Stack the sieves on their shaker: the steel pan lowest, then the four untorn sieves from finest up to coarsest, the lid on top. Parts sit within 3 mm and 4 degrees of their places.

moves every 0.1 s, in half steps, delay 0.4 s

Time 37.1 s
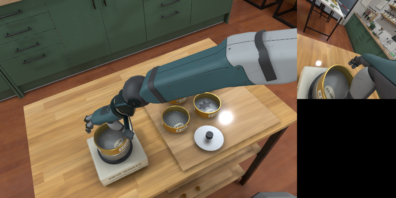C550 R459647340500600500403500524096t515478617i522616618m504616620e566558317

R566512582500514500500
R568522583500516500500
R569526581500516500500
R566532582501516498500
R565538579501516498500
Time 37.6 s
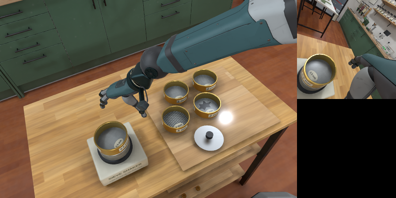C550 R473638356500600500406500534096t515478617i522616618m504617620e573542324

R564544578499516497500
R565544576500516500500
R562546577500516500500
R563548575500514500500
R562550574500514500500
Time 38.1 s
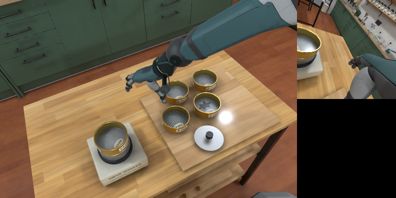C550 R490645376500600500412500547096t515478617i522616618m504617620e579539333

R560552573500514500500
R554548564500514500500
R546540554500512500500
R534530539502508501500
R525520528
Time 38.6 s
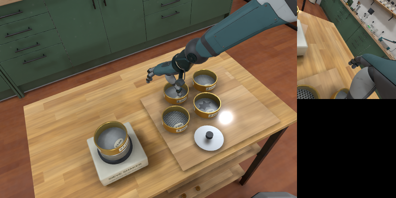C550 R505657395500600500419500559096t515478617i522616618m504617620e583544344

R512510515500502500500
hold
R503500502500500500500
hold
R502502501
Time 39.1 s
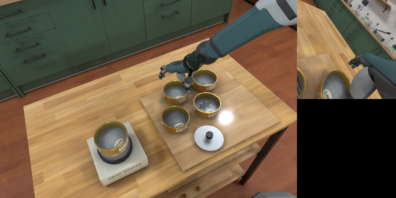C550 R515667407500600500425500566096t515478617i522616618m504617620e586551351

R502520504
R504538505500502500500
R505550503
R503550502
R502544501
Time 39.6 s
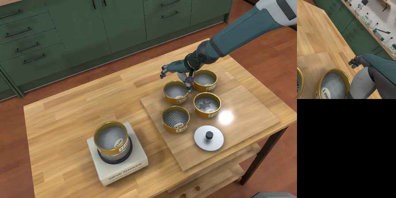C550 R516668408500600500425500566096t515478617i522616618m504617620e586551351

R500532500
R500516500
hold
hold
hold
